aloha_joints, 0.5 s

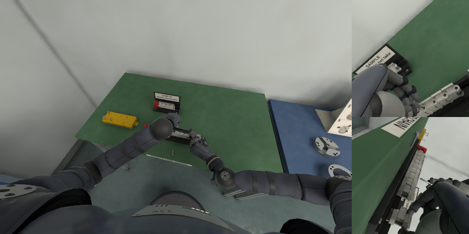R joints 36 46 -99 114 -65 -47 32, 439 -70 56, 97 -3 -26, 4 100 4, 12, tips 15 27 124, 16 63 126, 7 45 66, -10 42 58, -21 41 53. L joints 21 20 -50 121 0 -90 47, 456 54 95, 7 1 -100, -99 12 -7, 0, tips 15 -40 124, 24 -57 126, 6 -53 126, -10 -41 61, -21 -40 55. Torso joints 769. Base. Head 7 54. Camera 123 9 652, 59 7 -81, 12 -99 0
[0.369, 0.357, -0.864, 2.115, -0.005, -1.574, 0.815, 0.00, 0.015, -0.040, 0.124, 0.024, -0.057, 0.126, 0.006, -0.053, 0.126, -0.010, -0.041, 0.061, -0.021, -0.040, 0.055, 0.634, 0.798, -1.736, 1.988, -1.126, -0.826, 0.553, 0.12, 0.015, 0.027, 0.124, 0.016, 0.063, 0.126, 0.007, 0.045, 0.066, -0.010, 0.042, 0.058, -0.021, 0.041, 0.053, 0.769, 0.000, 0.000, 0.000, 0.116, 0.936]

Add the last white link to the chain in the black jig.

[0.360, 0.365, -0.863, 2.101, -0.007, -1.548, 0.817, 0.00, 0.016, -0.045, 0.124, 0.023, -0.053, 0.125, 0.006, -0.052, 0.125, -0.010, -0.042, 0.061, -0.021, -0.040, 0.055, 0.645, 0.802, -1.731, 1.993, -1.053, -0.793, 0.551, 0.00, 0.016, 0.032, 0.123, 0.016, 0.057, 0.124, 0.007, 0.045, 0.066, -0.010, 0.042, 0.058, -0.021, 0.041, 0.053, 0.769, 0.000, 0.000, 0.000, 0.115, 0.936]
